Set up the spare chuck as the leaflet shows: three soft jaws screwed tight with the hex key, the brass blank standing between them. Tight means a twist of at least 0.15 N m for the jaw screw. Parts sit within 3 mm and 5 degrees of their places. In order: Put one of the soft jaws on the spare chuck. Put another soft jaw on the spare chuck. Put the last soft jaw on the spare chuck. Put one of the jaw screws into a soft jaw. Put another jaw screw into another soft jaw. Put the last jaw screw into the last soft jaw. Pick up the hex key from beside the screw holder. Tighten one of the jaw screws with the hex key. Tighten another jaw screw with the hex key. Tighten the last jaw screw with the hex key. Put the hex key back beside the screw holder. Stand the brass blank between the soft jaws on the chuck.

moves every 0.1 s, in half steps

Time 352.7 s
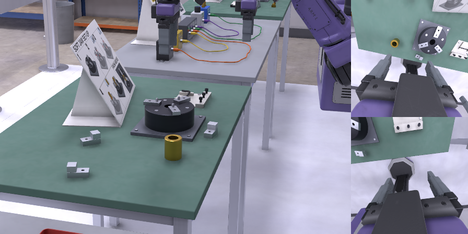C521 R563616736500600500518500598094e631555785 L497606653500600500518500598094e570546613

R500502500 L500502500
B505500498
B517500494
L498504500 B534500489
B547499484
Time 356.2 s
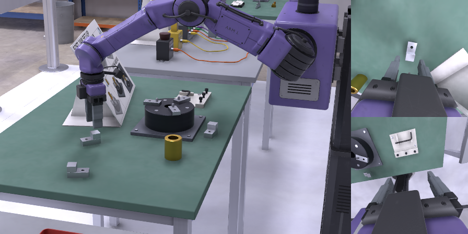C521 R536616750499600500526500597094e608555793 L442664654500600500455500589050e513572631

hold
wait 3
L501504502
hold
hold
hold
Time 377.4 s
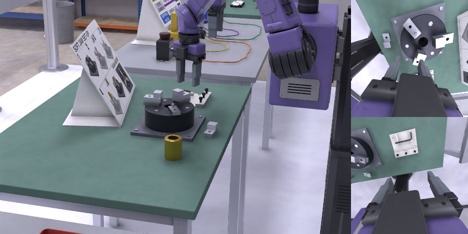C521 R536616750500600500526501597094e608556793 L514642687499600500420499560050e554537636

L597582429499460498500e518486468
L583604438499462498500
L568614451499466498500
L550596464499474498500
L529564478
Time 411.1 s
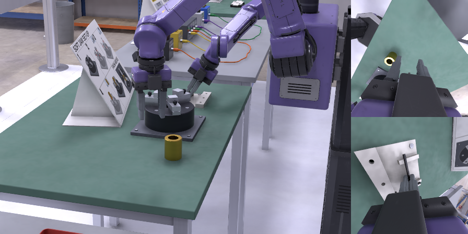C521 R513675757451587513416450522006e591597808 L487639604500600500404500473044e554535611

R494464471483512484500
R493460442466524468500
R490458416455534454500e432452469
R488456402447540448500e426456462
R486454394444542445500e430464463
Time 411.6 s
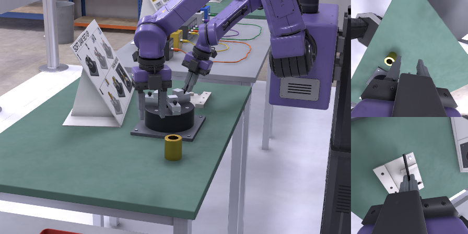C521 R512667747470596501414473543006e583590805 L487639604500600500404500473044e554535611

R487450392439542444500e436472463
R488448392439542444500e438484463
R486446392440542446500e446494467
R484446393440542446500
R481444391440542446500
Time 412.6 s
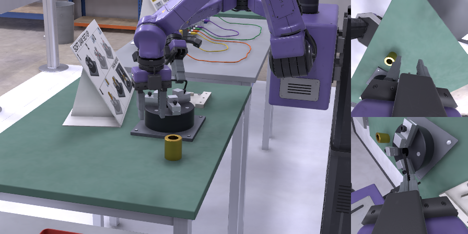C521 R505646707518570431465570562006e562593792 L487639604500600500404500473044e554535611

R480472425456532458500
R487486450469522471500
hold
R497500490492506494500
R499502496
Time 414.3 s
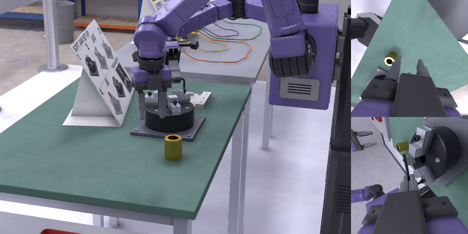C521 R503642696518550415489586549006e559599790 L487639604500600500404500473044e554535611

R500512500
R500514500
R500514500
R500512500
hold
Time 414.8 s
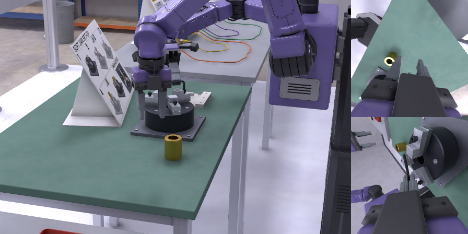C521 R502644696518550415489586549006e559600790 L487639604500600500404500473044e554535611

hold
R500504500
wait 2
R500504500500500500514
R500504500500500500511
hold
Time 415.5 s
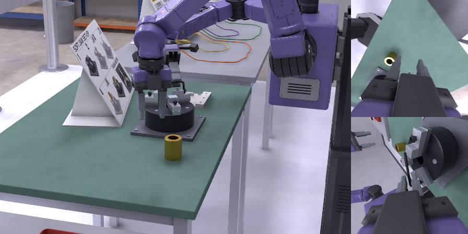C521 R502644696518550415489587549017e559600790 L487639604500600500404500473044e554535611

hold
R499496511
R494484531
R492476533514500505500
R493476514538500509500
R501482487560500515483
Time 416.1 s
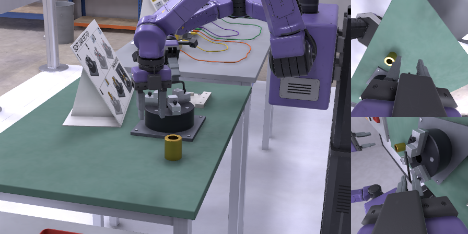C521 R502641700518555418488584554017e560596791 L487638605500600500404500473044e554535611

R504488468575500517500e477376438
R504496462581500518500e475368414
R504504462584500519500e473372391
R503514464584502519500e476378370
R501522467584502519500e479390352
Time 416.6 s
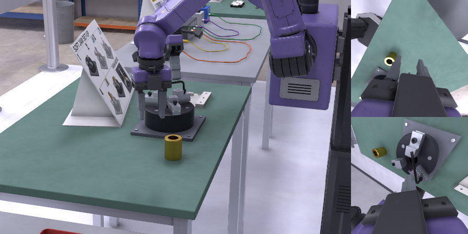C521 R502640693510590457480544588000e555573775 L487639604500600500404500473044e554535611

R502532470577502519500e484410349
R502542475569500517500e487438359
R492542494551500513500
R473530522
R464516559
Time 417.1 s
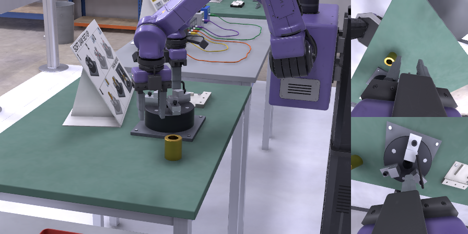C521 R501647690500600498479502598000e551562751 L487639604500600500404500473044e554535611

R472508595
R505504611e532490580
R547502607e554476593
R589502576e564466582
R615502529e563456551
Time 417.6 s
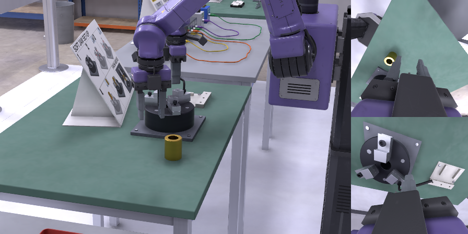C521 R503647708499600499479501598000e557560764 L487639604500600500404500473044e554535611

R613502474e544456509
R592502426e517462464
R546502394e487478429
R494504384501500498500e464500410
R444504401e452520413
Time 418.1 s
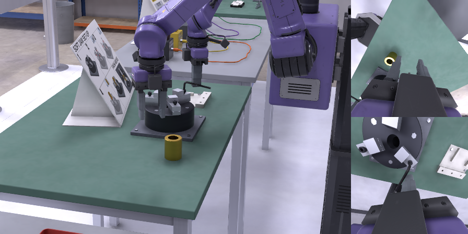C521 R518647696499600500479500598000e559555758 L487638604500600500404500473044e554535611

R404504435e449538433
R389502488e459542470
R393502541e473538509
R424502587e496522549
R469502616e521502579
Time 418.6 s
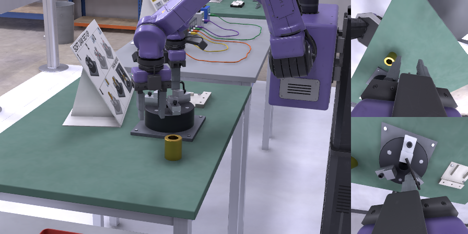C521 R500647694501600500479500598000e551563752 L487639604500600500404500473044e554535611

R522502614e545482591
R572502592e563466589
R606502546e565458563
R619502495e555454527
R601502444e528460482
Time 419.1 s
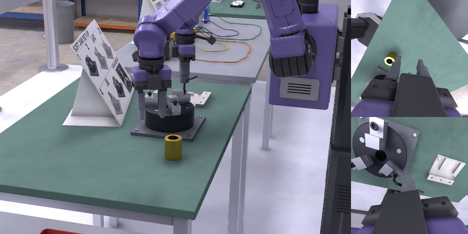C521 R511647709499600499479501598000e560558767 L487638605500600500404500473044e554535611

R565504404e498470440
R513504387e471490417
R460504391e455512409
R417504421e449532427
R390502467e455542454
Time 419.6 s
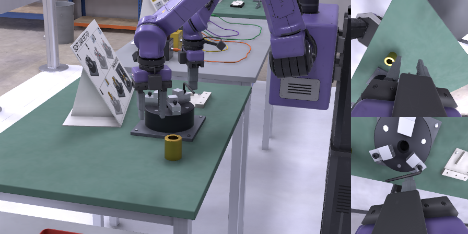C521 R513647690500600501479500598000e555557753 L487639604500600500404500473044e554535611

R390502521e467540494
R410502574e488528534
R452502606e512508567
R503502619e538488589
R554502601e557472590
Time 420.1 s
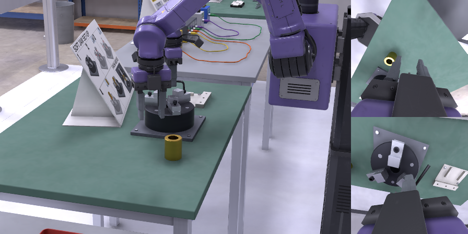C521 R499647702500600500479500598000e553563758 L487639604500600500404500473044e554535611

R596502565e568460575
R615502513e558456540
R611502460e539456498
R579502417e509466456
R535504389e481482422
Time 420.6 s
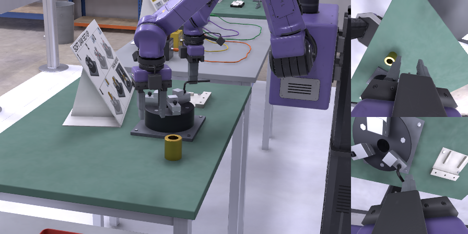C521 R517647704499600500479500598000e561556764 L487638604500600500404500473044e554535611

R480504387e460504411
R431504407e449526416
R400504450e452538445
R385502502e461542479
R401502556e480534520
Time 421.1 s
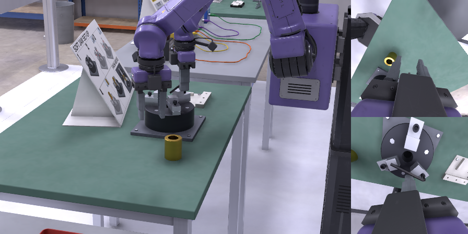C521 R506647689501600500479500598000e552560750 L487639604500600500404500473044e554535611

R433502599e503518557
R484504616e528496582
R536502612e552476594
R583502579e565464582
R613502534e564456555
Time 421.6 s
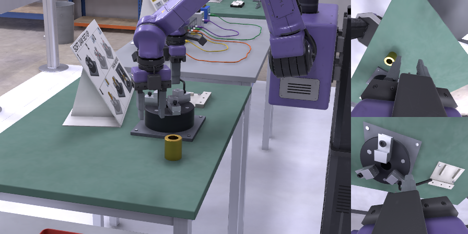C521 R503647708500600499479501598000e556561764 L487639604500600500404500473044e554535611

R615502480e547456514
R595502429e521462470
R551502397e490476432
R498504383e465496410
R448504400e452516413
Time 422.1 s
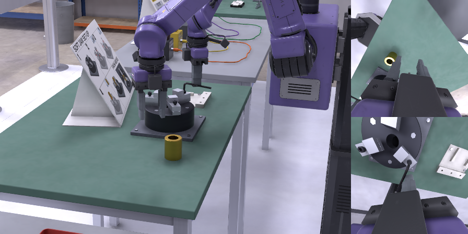C521 R518647697499600500479500598000e559555759 L487638604500600500404500473044e554535611

R407504432e448536431
R392502475e456540460
R400502512e470536489
R423502537e484524510
R448502547e496514522
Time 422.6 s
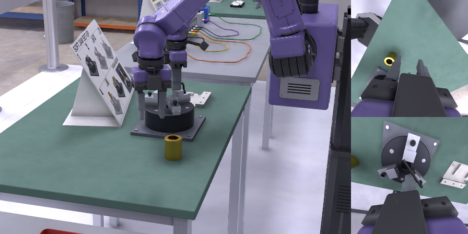C521 R501647691501600500479500598000e550563750 L487639604500600500404500473044e554535611

R470502541
R483502527
hold
hold
hold
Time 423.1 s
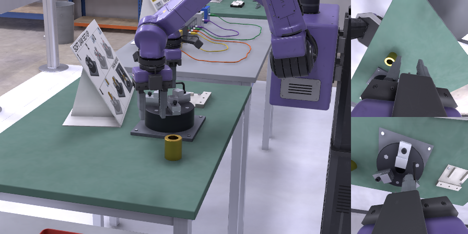C521 R498647695501600499479501598000e550564753 L487638604500600500404500473044e554535611

hold
hold
R493472504
R499448502
R518448514503508495500
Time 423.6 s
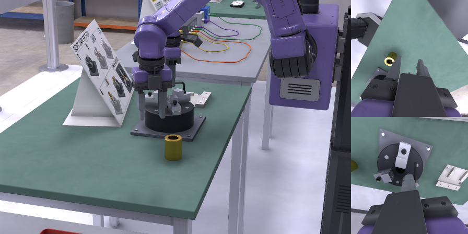C521 R497646695501600499479501598000e551563753 L487639604500600500404500473044e554535611

R540470525504516491520
R543492522
R528502513502510493500
hold
R504506501
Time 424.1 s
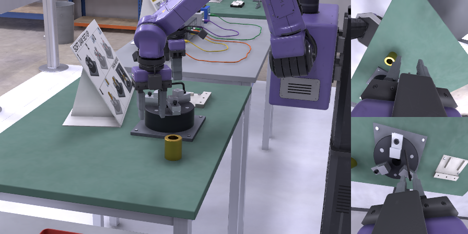C521 R503641698505600501486500599020e555559755 L487638604500600500404500473044e554535611

R502520501e497506505
R502534501
R502540501
R502534501
hold
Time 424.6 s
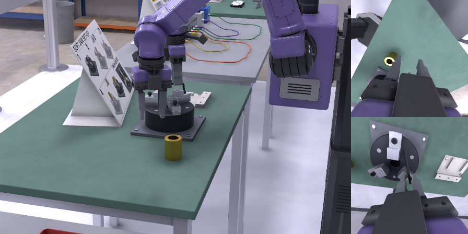C521 R503646698505600501486500599020e553561755 L487638604500600500404500473044e554535611

hold
hold
R500504500
R500504500500500500480
hold
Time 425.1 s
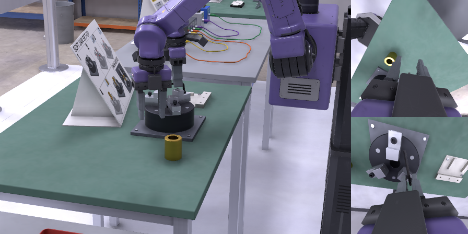C521 R503647698505600501487500599006e553561755 L487639604500600500404500473044e554535611

R500502500
hold
R501502502499504504500
R501500504498512509500
R502500506499524511500
R502500506500532508500
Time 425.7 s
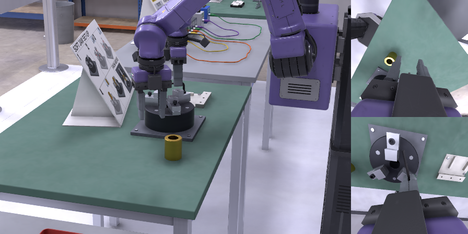C521 R504647699501600500494500600005e554560755 L487638604500600500404500473044e554535611

R500502508501538504500
R500502508501540502500e513482494
R500502508500536500500
hold
hold
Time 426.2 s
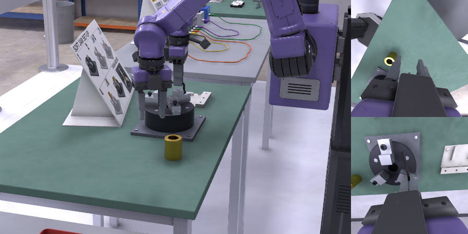C521 R504646700499600500514501599005e556557754 L487639604500600500404500473044e554535611

hold
R499502502
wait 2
R498502501499492498500
R498500499499484498500
R498488499499482498500
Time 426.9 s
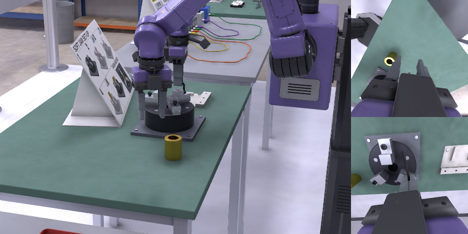C521 R504646699500600499511501599005e556557754 L487639604500600500404500473044e554535611

R498472494500486500500
R492456469501482502500
R486448440501474502500
R482458410501464502500e479508444
R477470392500460500500e471520431
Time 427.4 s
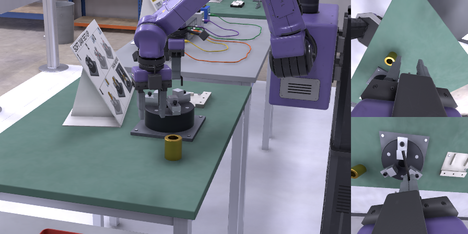C521 R501638691500600500495500600005e555557750 L487638604500600500404500473044e554535611

R475492384500460500500e465532423
R476510388500460500500e464540419
R480530404499466502500e468542428
R486542423499472502500
R491536451
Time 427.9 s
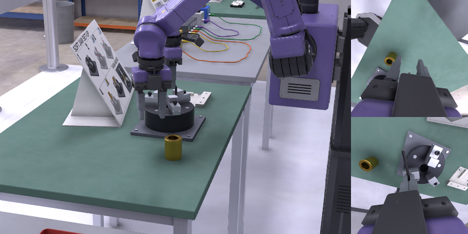C521 R497640673500600500473500596005e548565736 L487639604500600500404500473044e554535611

hold
hold
hold
hold
hold
R501504502
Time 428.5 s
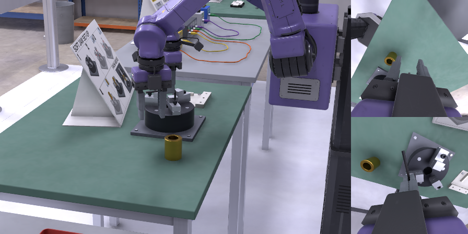C521 R497643669499600500469500595005e547567733 L487639604500600500404500473044e554535611

R501506502
R501510504
R501512502
R501514502500498500500
R500514500
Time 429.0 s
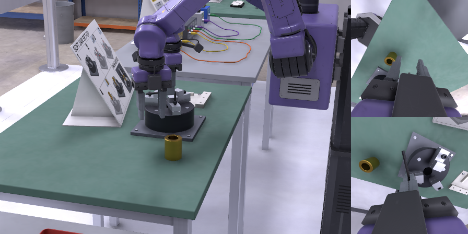C521 R497644670499600500469500595005e547567733 L487639604500600500404500473044e554535611

R500512500
hold
hold
R500504500500500500514
R500504500500500500512
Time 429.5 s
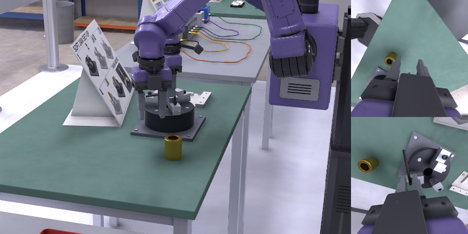C521 R497645670499600500469500595019e546568733 L487639604500600500404500473044e554535611

hold
hold
R500498500
R502478499
R501460496
R500472475
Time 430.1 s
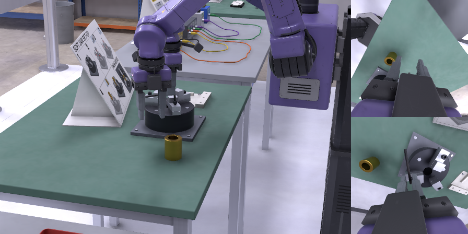C521 R497643670499600500469500595017e547567733 L487639604500600500404500473044e554535611

R500502452499500498483
R500534444e489530451
R495550452e487536458
R477542485e487532481
R461526525e488522507
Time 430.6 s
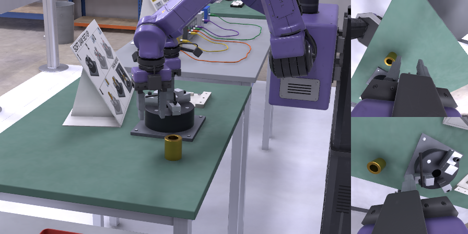C521 R496646661501600500469500595000e545572726 L487639604500600500404500473044e554535611

R459510571
R476504602
R516502614
R558502602e530440606
R597502561e541436582
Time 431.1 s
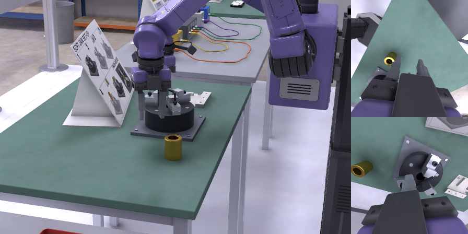C521 R494648678500600499469501595000e546568739 L487639604500600500404500473044e554535611

R618502516e542440547
R609502458e531454494
R583502416e516474450
R532502388e496502416
R482504385e484530403
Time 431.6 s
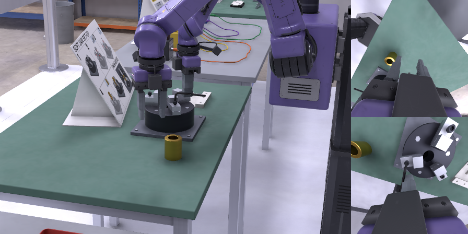C521 R511647674499600500469500595000e550561738 L487638604500600500404500473044e554535611

R431504411e474552412
R397504449e472564433
R388502505e474554474
R399502556e479534514
R437502598e492500562
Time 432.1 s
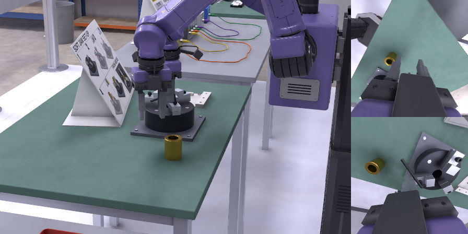C521 R495648663501600500469500595000e545572727 L487639604500600500404500473044e554535611

R482502619e506472594
R540502609e524446605
R584500583e538434595
R612500530e542434557
R617502479e537446513
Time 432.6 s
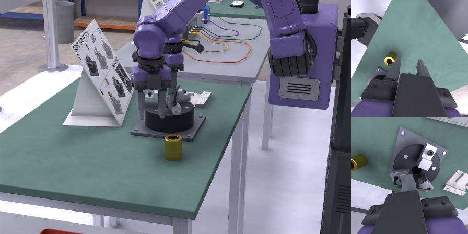C521 R501647681499600499469501595000e548564744 L487638605500600500404500473044e554535611

R592502428e521468463
R553502397e505492426
R497504387e489520406
R447504396e478544404
R406504436e472560425
